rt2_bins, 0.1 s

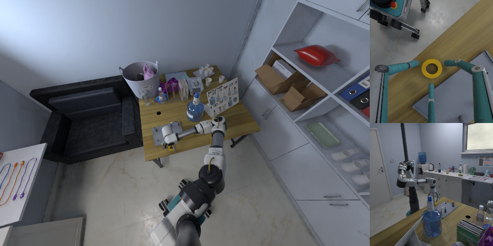R 451 -253 39, 0 0 -100, 99 -14 0, 73, tips 0 -43 200, 37 22 199, -37 21 200. Base. Head -43 57. Camera 53 -56 1125, 39 -36 -84, -68 -73 0

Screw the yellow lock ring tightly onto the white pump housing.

0 128 128 122 128 128 128 153 128 131 128 126 127 128 131 127 128 128 128 128 128 128
